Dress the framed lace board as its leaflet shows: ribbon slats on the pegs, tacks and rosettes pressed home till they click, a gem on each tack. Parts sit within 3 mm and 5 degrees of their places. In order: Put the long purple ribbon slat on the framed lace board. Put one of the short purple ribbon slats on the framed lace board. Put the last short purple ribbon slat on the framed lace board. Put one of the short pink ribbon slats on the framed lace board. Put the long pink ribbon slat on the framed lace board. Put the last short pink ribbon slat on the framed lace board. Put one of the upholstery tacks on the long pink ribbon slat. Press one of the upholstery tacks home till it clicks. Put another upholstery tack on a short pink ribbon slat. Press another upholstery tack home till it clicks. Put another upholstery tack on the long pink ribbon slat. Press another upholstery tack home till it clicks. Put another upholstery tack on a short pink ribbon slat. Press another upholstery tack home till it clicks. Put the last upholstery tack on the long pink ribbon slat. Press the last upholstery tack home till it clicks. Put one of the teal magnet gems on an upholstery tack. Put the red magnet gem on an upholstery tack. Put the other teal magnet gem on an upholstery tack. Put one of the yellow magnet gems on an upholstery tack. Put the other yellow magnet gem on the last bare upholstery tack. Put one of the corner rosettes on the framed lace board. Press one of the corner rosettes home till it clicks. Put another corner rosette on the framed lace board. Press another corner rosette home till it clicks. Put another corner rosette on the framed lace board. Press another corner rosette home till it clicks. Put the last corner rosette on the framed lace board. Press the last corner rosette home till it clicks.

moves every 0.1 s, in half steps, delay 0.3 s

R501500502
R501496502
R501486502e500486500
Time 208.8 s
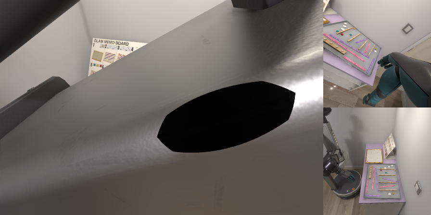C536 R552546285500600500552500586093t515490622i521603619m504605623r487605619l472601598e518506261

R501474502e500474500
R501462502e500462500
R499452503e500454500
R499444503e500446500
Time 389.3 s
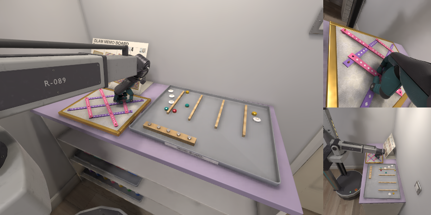C536 R450612411500600500405500467000t517534604i519560605m506537587r492531578l482532570e466555401

Rt501503499m500498496r500499496l501499496
Rm501498496r500499496l501499496
Rm501498496r500499496
Rm500499496r500499496l501500497
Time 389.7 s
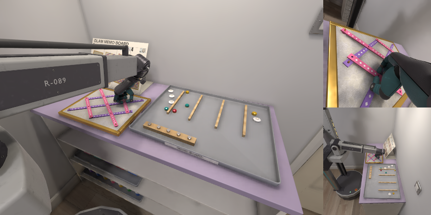C536 R450612411500600500405500467000t518533604i519559603m506535583r492530575l482531566e466555401

R502496499r500499496
R502490499m500500497
R502486499
R502486499
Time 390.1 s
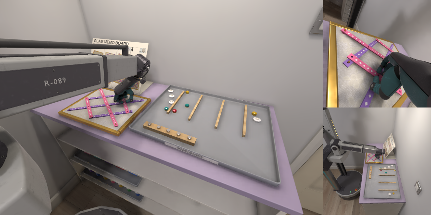C536 R450612411500600500405500467000t518534604i519559604m507533579r492529571l483531562e467555402

R502486499
R503486501
R503484501
R502486499
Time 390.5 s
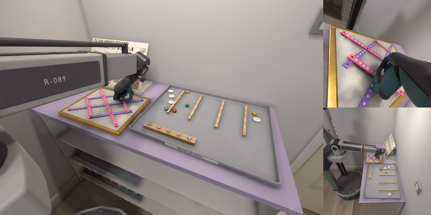C536 R450609411500600500405500467000t518534604i519559604m507533576r492529569l483531561e466553401

R502492499
hold
hold
hold
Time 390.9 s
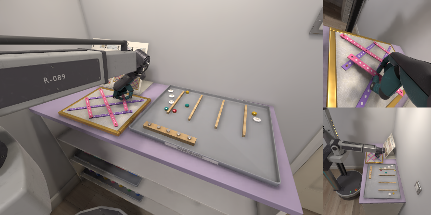C536 R450606411500600500405500468000t518534604i519559604m507533576r492529569l483531561e466550401

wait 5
R503502501497494499500
R503504503497488499500
R503506503497484499500
R503508501497484499500t499501499i501496498m500500499r500501498
R503508503496486499500
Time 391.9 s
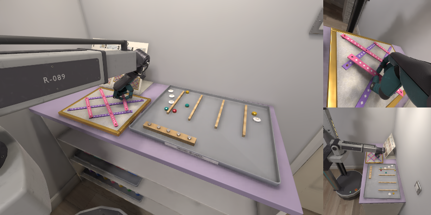C536 R450606411501600499406500465000t518534604i519559604m507533576r492529569l483531561e466550402

R503508503496486499500
hold
hold
hold
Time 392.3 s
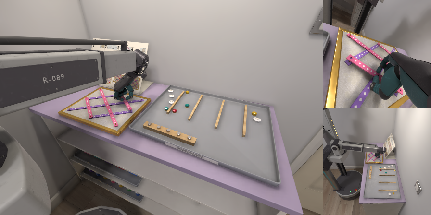C536 R451608412501600497411500455000t518534604i520559604m507533576r492530569l483531561e465552406

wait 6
R502500499502506499500
R502500499502514499500
hold
R503498501501504502500
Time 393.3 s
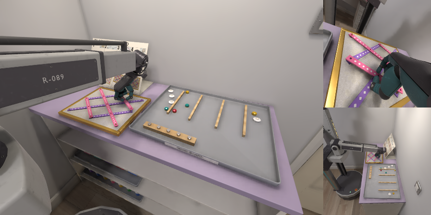C536 R451608412502600496412500453000t518534604i520559604m507533576r492530568l483531561e465552407

hold
R502500499
hold
hold
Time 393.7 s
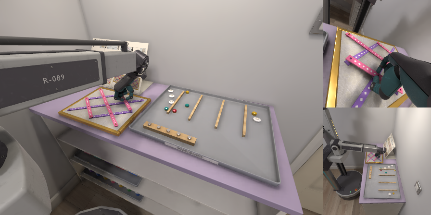C536 R451608412501600497409500458000t518534604i520559604m507533576r492530568l483531561e465552406

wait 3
R503502501
R503506501
R502508499
R502508499
R502508499
R503506501
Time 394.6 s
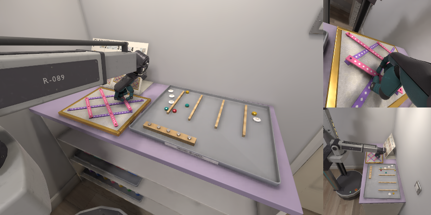C536 R451609412501600497409500458000t518534604i520559604m507533576r492530568l483531561e466553406

hold
hold
R502500499
hold
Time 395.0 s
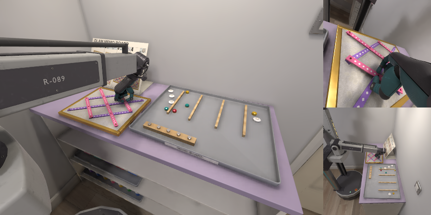C536 R451610412501600497409500458000t518534604i520559604m507533576r492530568l483531561e466554406

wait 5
R502500499
R502502499
R502504499
R502506499
hold
hold
hold
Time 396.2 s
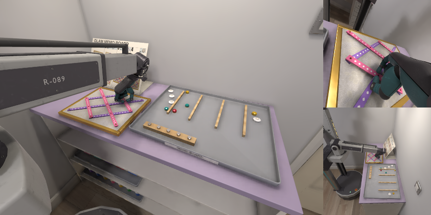C536 R451611412501600497409500458000t518534604i520559604m507533576r492530568l483531561e466555406

Rt500501500i500498499
Rt501500500i500500501r500500499
Rt500499500i500501500r500500499
Rr499500500
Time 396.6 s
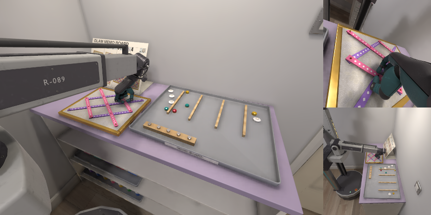C536 R451611412501600497409500458000t518534604i520559604m507533576r492530568l483531561e466555406

Rt500498500i500502500r499500500
Rt500498500r500500499
Rt500495501i500505501r500500499
Rt500497500i499505501m500501503r500500502l500500502
Rm500502507r500501503
Rt500501499i499502500m499502508l500500502
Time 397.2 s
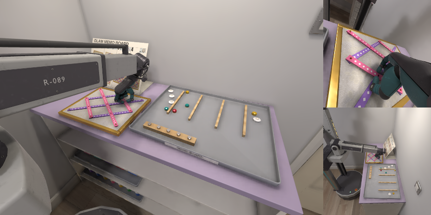C536 R451612412501600497409500458000t518532604i520560604m507533576r492530569l483531561e466555406

Ri499501500m499502507r499501503l500500502
Rm500502505r499501503l500500502
Rm500501503r499501503l500501502
Rr500501503l500501502
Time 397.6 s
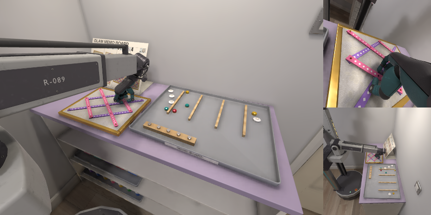C536 R451612412501600497409500458005t518529604i519565605m507534582r492530571l482531563e466555406

Rl500501502
R503496501500502500500r500500503l500501506
R503490501l500501505
R502484499l500501502
R500482500l500500501
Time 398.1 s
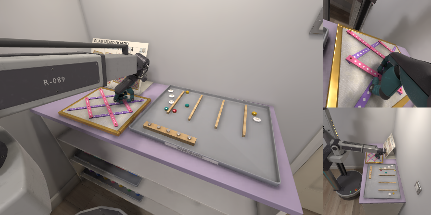C536 R451612412501600497409500458005t518530604i518566605m506536586r491532576l482532566e466555406

R507474495502500499500t500499500i500501500l500500501
R515460488502502499500
R536460470506508500500
R562478448511512500500
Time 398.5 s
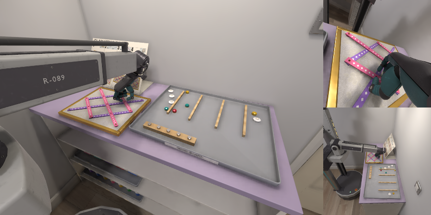C536 R451608412502600497409500459005t518530604i518566605m506536586r491532578l482532570e466553405

R581496431515516499500
R586502427515518499500
R588500426515518499500
R589500428515518499500
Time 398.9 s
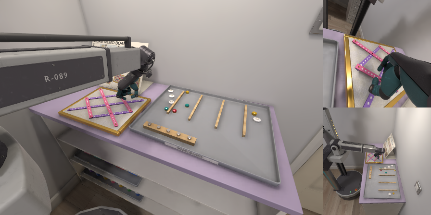C536 R460602404502600503406503465007t518529604i518567605m506536586r491532578l482532570e472546396

R588502426515518499500
R586502427515516501500
R586502427515516501500
R589502428513518502500
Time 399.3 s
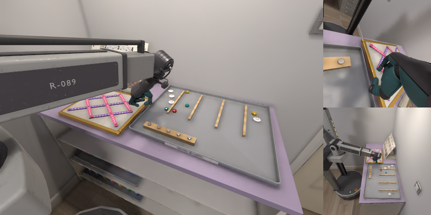C536 R478602390503599514403506479007t518529604i518567605m506536586r491532578l482532570e487545375

R589500428513518502500
R589500428515516501500
R586502427515516501500
R587502428514516503500
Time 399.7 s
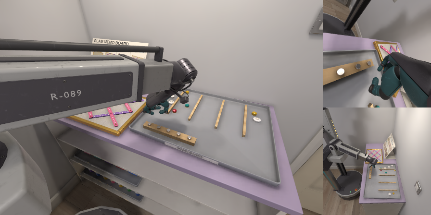C536 R496602375503597525400505492007t518529604i518567605m506536586r491532578l482532570e502546355

R586502431514516503500
R580502438512516504500
R562506448510512503500
R545512465507508502500
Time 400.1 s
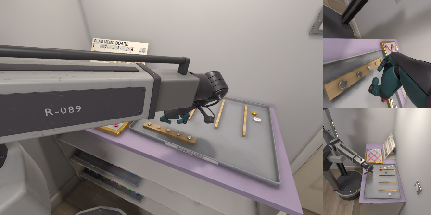C536 R514602360504593536400503504007t518529604i518567605m506536586r491532578l482532570e517547335

R525514480
R511508494500502500500
hold
R501500502
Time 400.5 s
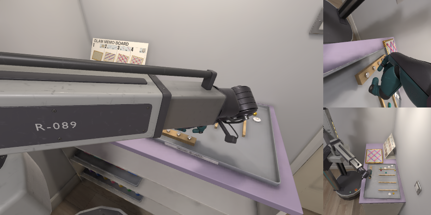C536 R526604350505591542401500512007t518529604i518567605m506536586r491532578l482532570e528550321

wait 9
R501502502
hold
hold
R501500502
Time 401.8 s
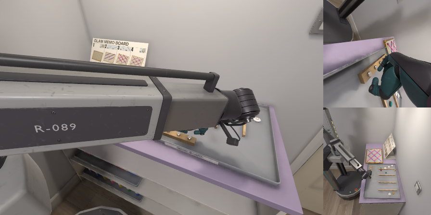C536 R527604350505591542401500513007t518529604i518567605m506536586r491532578l482532570e530551320

hold
R499506498
R501512496
R500516494
R500516494
R501518496
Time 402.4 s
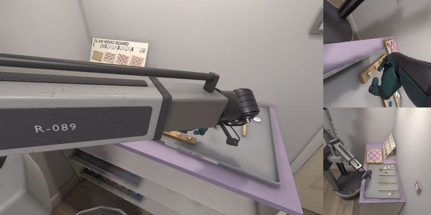C536 R527605350505591542401500513007t518529604i518567605m506536586r491532578l482532570e529551320

R502518499
R501516502
R501512502
hold
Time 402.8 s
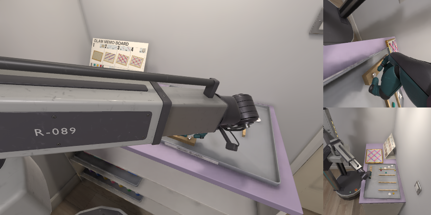C536 R526608348506591542401500513007t518529604i518567605m506536586r491532578l482532570e529554319

hold
hold
R501502502
hold
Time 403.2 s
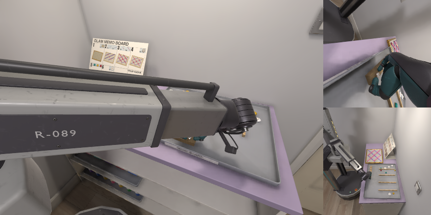C536 R527611348505591542401500513007t518529604i518567605m506536586r491532578l482532570e530556319

hold
Rt500502500i500499500
Rt499505500i500496500
hold
Ri500496500
Rt500502500i500495499
Ri501495499
Rt501502500i501495499
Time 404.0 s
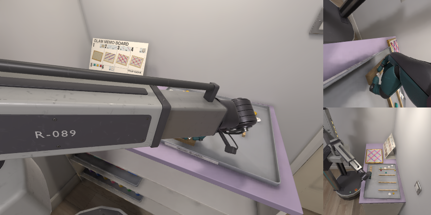C536 R527611348505591542401500513002t517533604i518564605m506536586r491532578l482532570e530556319

Rt500499499i500499499
Rt500500499i500499499m500499497r500499496l501500498
R501502502m500498496l501499497
Rt500502499i500497499m500498496r500499496l501499496
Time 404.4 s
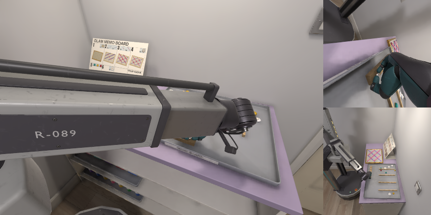C536 R526611348505591542401500513000t517535604i519560604m506536586r491532578l482532570e530556319

Rm500499496r500499496l501500497
Rr500499496l501500497
Rm500500497r500499496
R501498502r500499496
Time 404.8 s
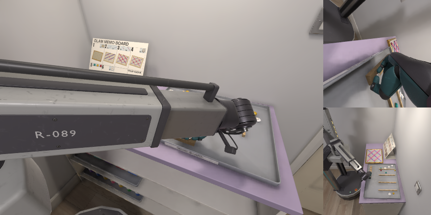C536 R526611348506591542401500513000t517535603i519559604m506534583r491531575l482531567e530557319

R501496502
R501494502
R500494500
R500490500
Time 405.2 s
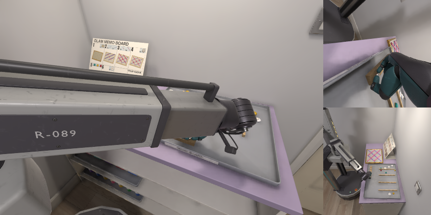C536 R527611348506591542401500513000t517535604i519560604m506534580r492530572l483531564e530556319

R501488502
R501484502
R501480502
R501478502
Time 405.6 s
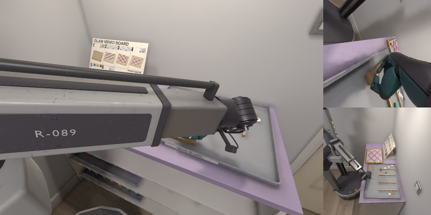C536 R526609348506591542401500513000t517535604i519559604m506534579r492529571l483531563e529555319

R499474503
R487466507500498500500
R473460514500494500500
R442472529500488500500
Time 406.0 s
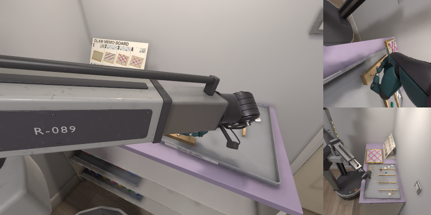C536 R526605348506591542401500513000t517535604i519559604m506534579r492529571l483531563e529552319

R417490542498484501500
R402500548498480501500
R400500548498480501500
R399500551499480503500
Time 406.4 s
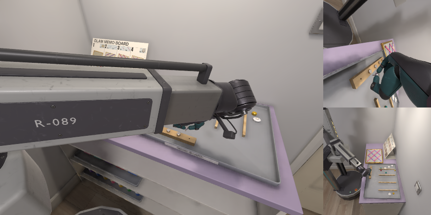C536 R520598351504591542400501508000t517535604i519559604m506534579r492529571l483531563e524546322

R399500551499480503500
R400502548501478502500
R400502548501478502500
R400502548501480502500
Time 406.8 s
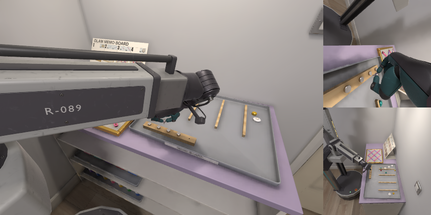C536 R499598361498591540400501494000t517535604i519559604m506534579r492529571l483531563e507545333

R399500551501480502500
R399500551501480502500
R400500548503480501500
R400502548503478503500
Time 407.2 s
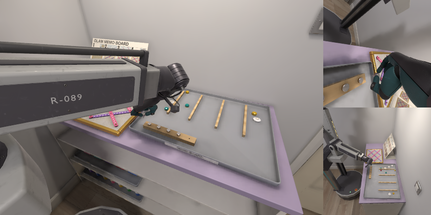C536 R478598370492592539402501480000t517535604i519559604m506534579r492529571l483531563e491545344

R400502548503478503500
R408500546503482503500
R419502540503484503500
R446516528501488504500
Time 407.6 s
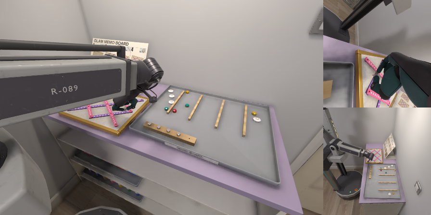C536 R457598380487591538406501465000t517535604i519559604m506534579r492529571l483531563e474545355

R472530516501494502500
R492524507
R499510503
hold
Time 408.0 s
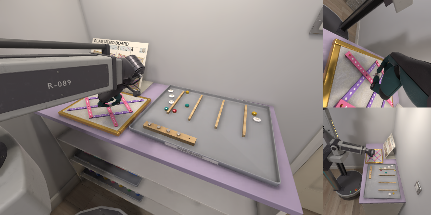C536 R440599388481591537411500455000t517535604i519559604m506534579r492529571l483531563e461546364

hold
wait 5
R504504499
R507506495
hold
